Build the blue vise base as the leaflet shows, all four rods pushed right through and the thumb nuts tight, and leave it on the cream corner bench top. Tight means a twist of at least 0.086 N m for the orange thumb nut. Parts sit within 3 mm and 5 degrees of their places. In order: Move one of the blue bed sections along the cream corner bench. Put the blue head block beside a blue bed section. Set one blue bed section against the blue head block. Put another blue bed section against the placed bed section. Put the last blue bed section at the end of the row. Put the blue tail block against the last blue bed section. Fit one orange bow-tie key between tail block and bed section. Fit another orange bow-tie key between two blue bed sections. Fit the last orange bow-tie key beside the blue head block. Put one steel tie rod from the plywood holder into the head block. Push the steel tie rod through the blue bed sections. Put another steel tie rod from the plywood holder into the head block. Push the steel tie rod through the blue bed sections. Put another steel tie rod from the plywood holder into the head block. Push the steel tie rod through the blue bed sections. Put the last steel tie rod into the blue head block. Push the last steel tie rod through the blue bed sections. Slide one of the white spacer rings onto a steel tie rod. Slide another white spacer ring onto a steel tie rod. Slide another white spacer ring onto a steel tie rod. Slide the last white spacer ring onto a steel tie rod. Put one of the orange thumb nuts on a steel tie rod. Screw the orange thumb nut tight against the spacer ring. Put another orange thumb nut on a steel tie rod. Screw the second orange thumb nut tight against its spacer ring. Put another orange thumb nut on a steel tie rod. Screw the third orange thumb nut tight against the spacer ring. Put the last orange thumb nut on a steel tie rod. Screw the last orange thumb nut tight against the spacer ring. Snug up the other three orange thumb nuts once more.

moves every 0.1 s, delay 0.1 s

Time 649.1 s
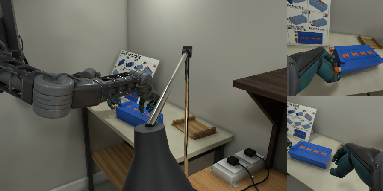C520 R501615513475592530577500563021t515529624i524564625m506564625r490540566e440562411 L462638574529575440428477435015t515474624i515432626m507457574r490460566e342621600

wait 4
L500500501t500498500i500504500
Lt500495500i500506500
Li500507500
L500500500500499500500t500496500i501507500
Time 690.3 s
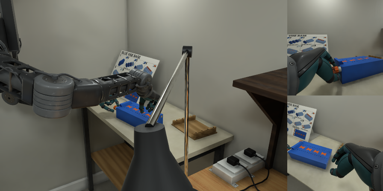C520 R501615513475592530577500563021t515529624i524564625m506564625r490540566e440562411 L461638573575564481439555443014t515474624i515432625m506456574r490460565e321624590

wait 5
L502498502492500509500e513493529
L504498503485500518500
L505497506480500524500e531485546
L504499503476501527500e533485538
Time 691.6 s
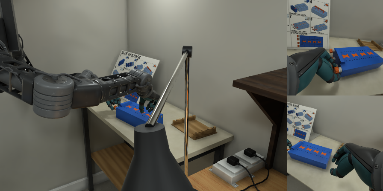C520 R501615513475592530577500563021t515529624i524564625m506564625r490540566e440562411 L462638574534576444427483434015t515474624i515432625m506456574r490460566e340617611

hold
hold
hold
Le499503495
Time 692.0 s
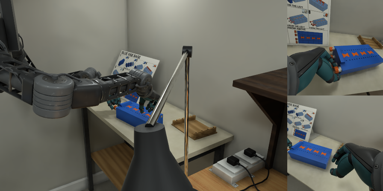C520 R501615513475592530577500563021t515529624i524564625m506564625r490540566e440562411 L462638573529575440428476435015t515474624i515432625m506456574r490460566e343616612

Le498509484
Le497513476
Le497513473
Le498509480
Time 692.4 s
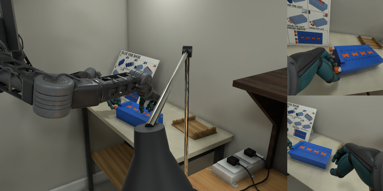C520 R501615513475592530577500563021t515529624i524564625m506564625r490540566e440562411 L462638573529574440428476435015t515474624i515432625m506456574r490460566e343619606

hold
hold
hold
hold
hold
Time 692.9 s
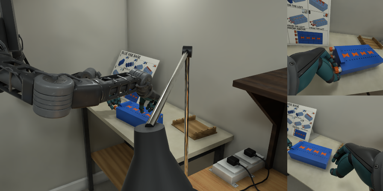C520 R501615513475592530577500563021t515529624i524564625m506564625r490540566e440562411 L462638573529575440428476435015t515474624i515432625m506456574r490460566e342621601

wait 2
Lt500498500i500503500
L500500501501499499500t500496500i500504500
Li500504500
Lt500497500i500504500
Lt500502500i501504500
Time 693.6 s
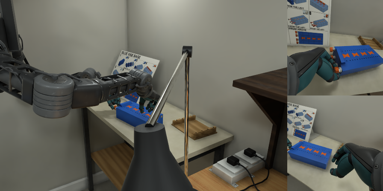C520 R501615513475592530577500563021t515529624i524564625m506564625r490540566e440562411 L462638574530575441428477434010t515471624i515436625m506456574r490460566e342621601

Li501505500
Lt500496499i500503499
Lt501488497i501510496m500500498r500499498
L499500499501500499500t502481495i503517494m500500497r500500497
L499499499505500495500t502481494i503518493m500500497r500500497
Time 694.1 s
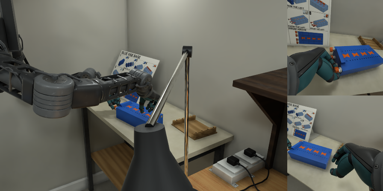C520 R501615513475592530577500563021t515529624i524564625m506564625r490540566e440562411 L462638574530575441428477434007t515470624i515439625m506456573r490459564e342621601

L498499499509500490500i503519493m500500497r500500497
L498499498512500487500m500500497r500500497
L498500498513500486500m500500497r500500497
L498500498512500486500m500500497r500500497
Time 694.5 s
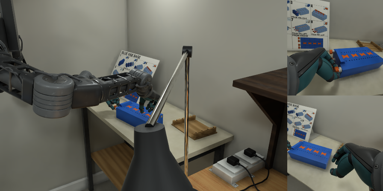C520 R501615513475592530577500563021t515529624i524564625m506564625r490540566e440562411 L461638574544577454426501432006t516469624i515439625m506456569r490460560e335622599

L498500498512500486500
L498500498512500486500m500500497r500499498
L498500498512500487500
L499500499509500490500t500483495m500500497
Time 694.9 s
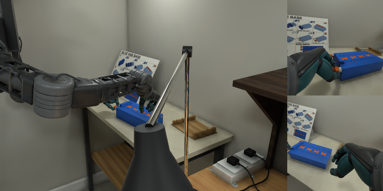C520 R501615513475592530577500563021t515529624i524564625m506564625r490540566e440562411 L461638574557574465428524434006t516469624i515439625m507456566r490459557e329623596

L500500499506500493500m500499498r499499499
L500500500504500495500
L500500500504500495500
L500500500504500495500
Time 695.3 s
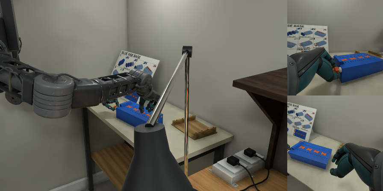C520 R501615513475592530577500563021t515529624i524564625m506564625r490540566e440562411 L461638573565571472432538438007t515469624i515439625m507455563r489458556e325625590

L499500499504500495500
L500500499504500496500e495501492
L500500499504499496500
L499500500504500495500
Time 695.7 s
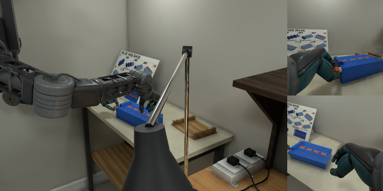C520 R501615514475592530577500563021t515529624i524564625m506564625r490540566e440562411 L461638573569568477435546440007t515469624i515439625m507455563r489458556e323625586

L500500500504500495500
L500500500505500495500
L500501499504500495500e496502489
hold
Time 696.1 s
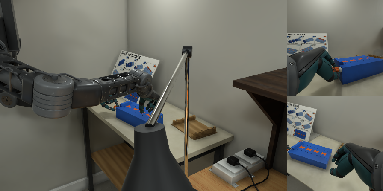C520 R501615513475592530577500563021t515529624i524564625m506564625r490540566e440562411 L461638573573565480438553443007t515469624i515439625m507455563r489458556e321626582

L500500500501500499500
hold
hold
Lt500491497i502510497
Lt500501500i500501500e500499502
